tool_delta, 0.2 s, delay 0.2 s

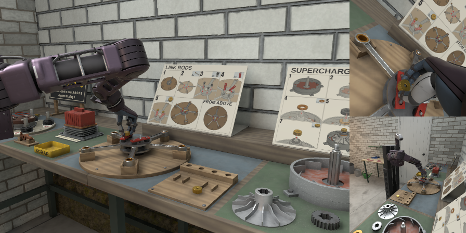R -186 294 1067, -1 100 0, 66 1 75, 18, tips 12 24 104, 21 55 105, 5 54 105, -8 34 49, -18 34 44. Base. Camera 384, 0 22 98, 100 1 0

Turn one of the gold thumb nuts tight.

R501501500499500608485t504517495i498492498m500492497r500501499l500500500 B500500500
